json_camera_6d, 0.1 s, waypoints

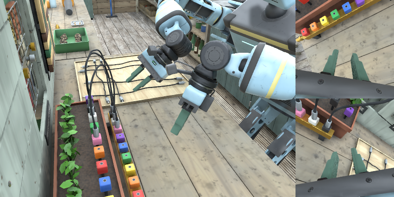R -51 -51 921, -75 63 21, -61 -77 17, 30. L 79 76 692, -41 85 33, 33 -20 92, 30. Base. Camera 577, 0 -86 -52
{"right": {"position": [-0.051, -0.051, 0.921], "rotation": [-0.273, -0.002, -0.962, -0.608, -0.774, 0.174], "gripper": 0.030}, "left": {"position": [0.079, 0.076, 0.692], "rotation": [-0.851, -0.486, 0.197, 0.328, -0.199, 0.924], "gripper": 0.030}, "base": [0.000, 0.000, 0.000]}

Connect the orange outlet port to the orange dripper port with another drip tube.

{"right": {"position": [-0.052, -0.052, 0.923], "rotation": [-0.271, -0.009, -0.962, -0.608, -0.774, 0.179], "gripper": 0.030}, "left": {"position": [0.079, 0.074, 0.695], "rotation": [-0.852, -0.485, 0.198, 0.328, -0.198, 0.924], "gripper": 0.030}, "base": [-0.007, -0.050, -0.060]}
